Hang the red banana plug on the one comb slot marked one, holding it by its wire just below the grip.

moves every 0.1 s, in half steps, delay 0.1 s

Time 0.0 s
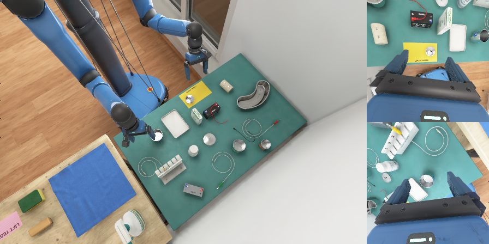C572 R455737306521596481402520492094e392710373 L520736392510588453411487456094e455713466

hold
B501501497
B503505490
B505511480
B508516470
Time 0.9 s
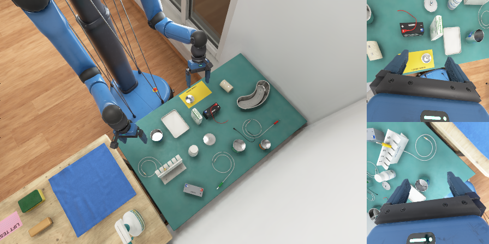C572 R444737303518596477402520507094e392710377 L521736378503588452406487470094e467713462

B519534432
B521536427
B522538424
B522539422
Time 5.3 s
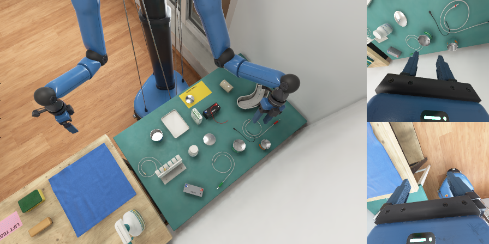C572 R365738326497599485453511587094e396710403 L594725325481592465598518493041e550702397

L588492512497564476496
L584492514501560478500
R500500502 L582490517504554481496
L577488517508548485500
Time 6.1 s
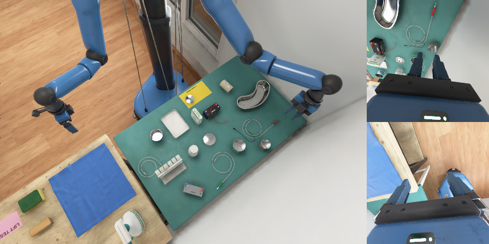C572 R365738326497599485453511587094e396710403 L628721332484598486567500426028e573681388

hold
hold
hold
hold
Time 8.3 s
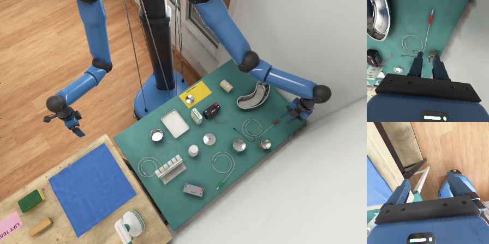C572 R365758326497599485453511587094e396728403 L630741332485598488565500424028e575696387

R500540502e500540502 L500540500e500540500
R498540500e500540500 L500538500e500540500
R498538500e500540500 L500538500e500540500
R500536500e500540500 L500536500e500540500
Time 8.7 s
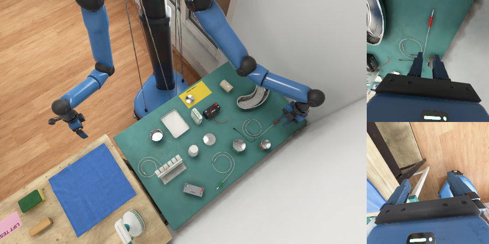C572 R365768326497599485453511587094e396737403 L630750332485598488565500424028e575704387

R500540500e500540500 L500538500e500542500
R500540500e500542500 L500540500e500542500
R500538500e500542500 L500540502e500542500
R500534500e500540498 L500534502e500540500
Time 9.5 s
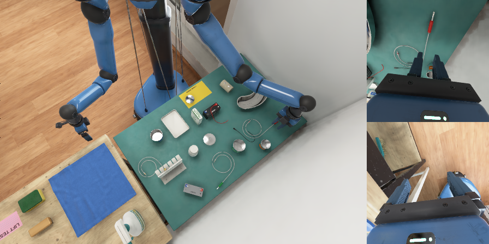C572 R365781326497599485453511587094e396753403 L630763332485598488564500424028e575721386

hold
hold
L500506502500502500493
L503536510500506500500
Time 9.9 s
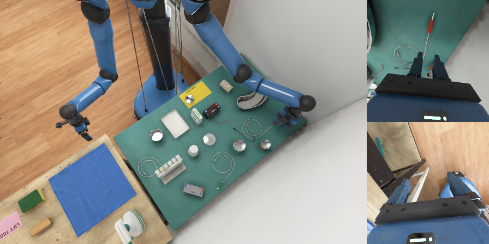C572 R365781326497599485453511587094e396753403 L630763332485598488564500423028e575721386

L506564519500510500491
L506570517500508500500
L503560512500504498500
L501544506
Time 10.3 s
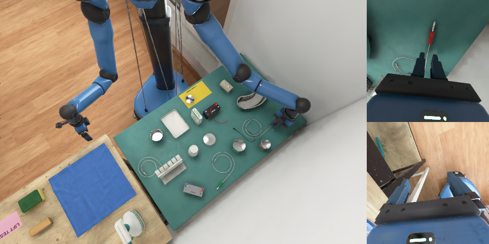C572 R365781326497599485453511587094e396753403 L631776336484598489560500420019e575722388

L500530502
L500514500500500500500
hold
hold
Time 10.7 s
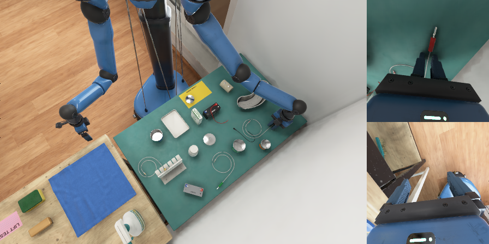C572 R365781326497599485453511587094e396753403 L631782336485598489560500420019e574723389

L500504498
L500506498
L500508498500498500500
hold
hold
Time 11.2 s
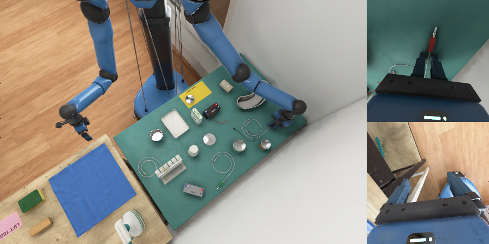C572 R365781326497599485453512587094e396753403 L631782336485598489560500420019e574723389

L500504500
L500502500500500500481
hold
hold
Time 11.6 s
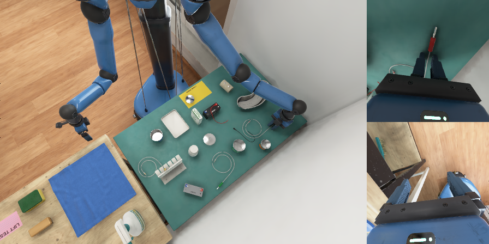C572 R365781326497599485453511587094e396753403 L631782336485598489560500420019e574723389

hold
hold
L500500500
L500498500
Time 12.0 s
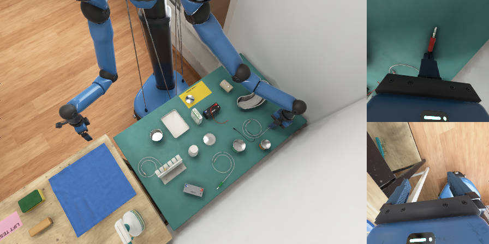C572 R365781326497599485453511587094e396753403 L631782336485598489560500420001e574723389

L498484498
L496466498
L496462496509502491500
L495466495520504478500
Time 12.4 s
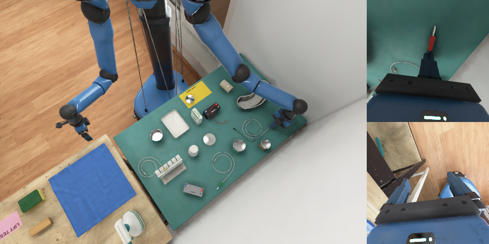C572 R365781326497599485453511587094e396753403 L630778336485598489560500420001e574724389

L495468493528504467500
L495468493533502458500
L495466491536502449500
L497462490538504443500
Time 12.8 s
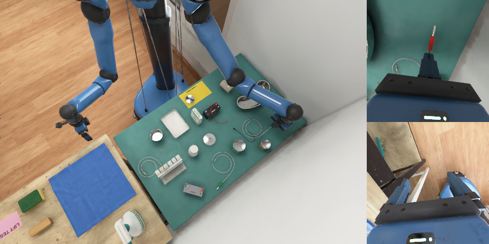C572 R365781326497599485453511587094e396753403 L629771334509599508559502419001e567726383

L497458490537506439500
L497456490537508437500
L495456489535512438500
L494456487533516438500
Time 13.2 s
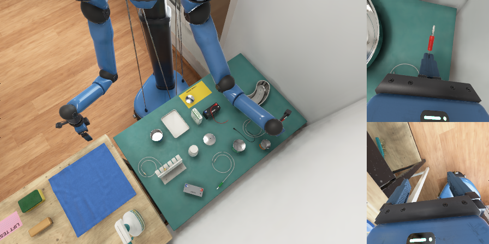C572 R365781326497599485453511587094e396753403 L629762332551580533556499417001e554730377

L492456485530520442500
L490456485526520451500
L489450489524516461500
L489442491519514470500
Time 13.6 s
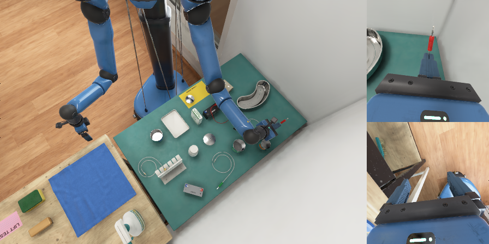C572 R365781326497599485453511587094e396753403 L627752329582543538543498410000e543736377

L485426496510508483500
L482410502
L481404506502500500500
L481404508
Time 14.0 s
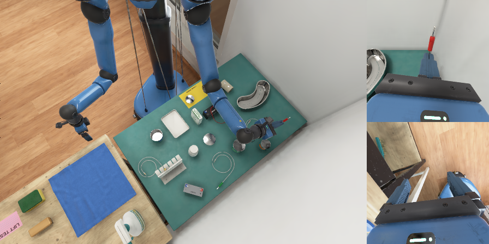C572 R365781326497599485453511587094e396753403 L623736328589527535537500407000e539738378

L481402508502498502500
L479402507504498502500
L477398507504498502500
L475392509
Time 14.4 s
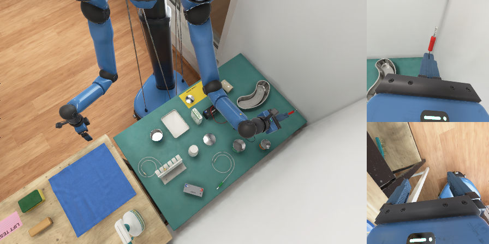C572 R365781326497599485453511587094e396753403 L619714329589528536537502407000e539734374

L475388507500496500500
L475384507500496500500
L473380507
L473380509500498500500
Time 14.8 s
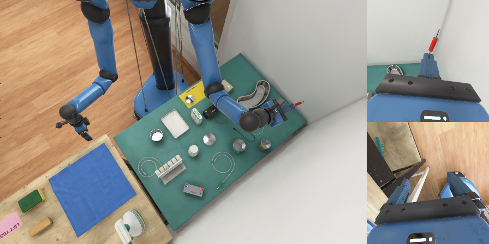C572 R365781326497599485453511587094e396753403 L613689331588528538539503408000e540725365

L473378509
L473378507
L475380507
L475382507498502498500
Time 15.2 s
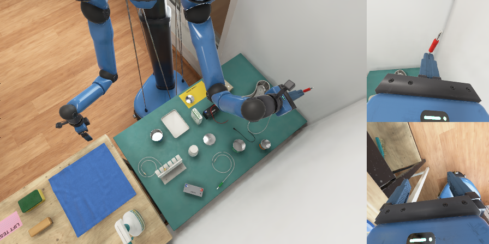C572 R365781326497599485453511587094e396753403 L607662333588529539540503408000e541710354

L475386507
L477394509498504498500
L481408506498504496500
L485428506
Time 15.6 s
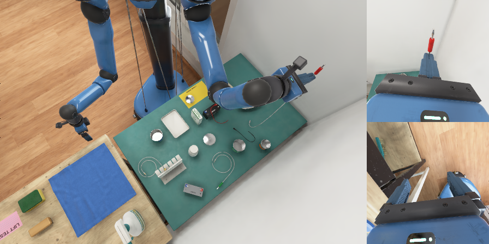C572 R365781326497599485453511587094e396753403 L601637334588529537538502408000e540692346

L492460503500502498500
hold
L502500500
hold
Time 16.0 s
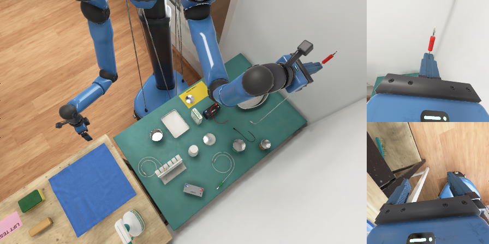C572 R365781326497599485453511587094e396753403 L599627335589528535537501407000e539685344

hold
hold
hold
L500498502
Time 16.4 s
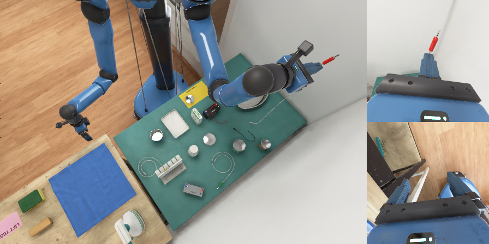C572 R365781326497599485453511587094e396753403 L599627335589527535537501407000e539685344

hold
hold
hold
hold
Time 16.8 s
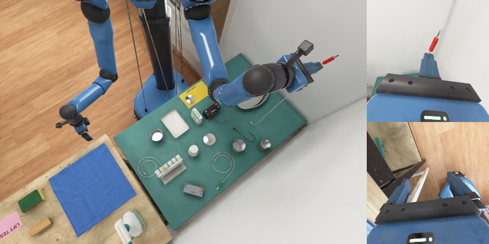C572 R365781326497599485453511587094e396753403 L599627335589527535537501407000e539685344

hold
hold
hold
hold
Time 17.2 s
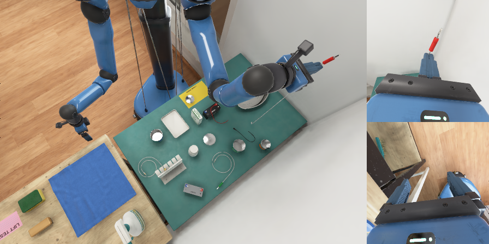C572 R365781326497599485453511587094e396753403 L599627335589527535537501407000e539685344

hold
hold
hold
hold
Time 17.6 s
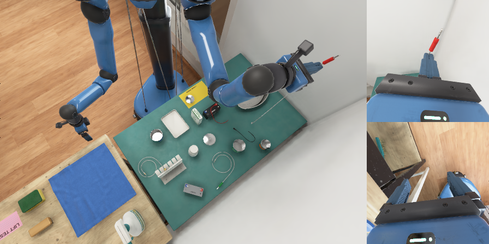C572 R365781326497599485453511587094e396753403 L599627335589527535537501407000e539685344

hold
hold
hold
hold
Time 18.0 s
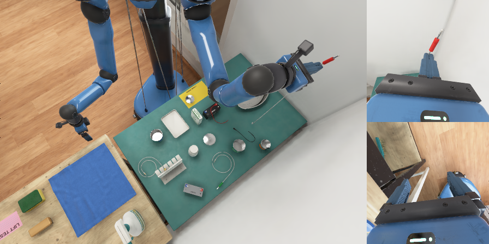C572 R365781326497599485453511587094e396753403 L599627335589527535537501407000e539685344

hold
hold
hold
hold
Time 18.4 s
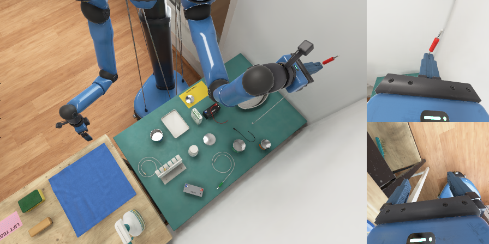C572 R365781326497599485453511587094e396753403 L599627335589527535537501407000e539685344

hold
hold
hold
hold
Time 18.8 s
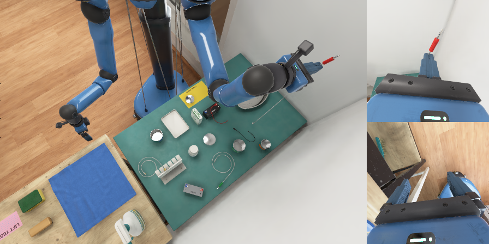C572 R365781326497599485453511587094e396753403 L599627335589527535537501407000e539685344

hold
hold
hold
hold
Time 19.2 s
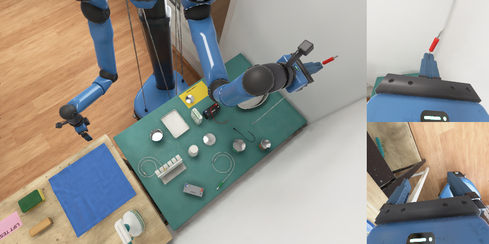C572 R365781326497599485453511587094e396753403 L599627335589527535537501407000e539685344

hold
hold
hold
hold
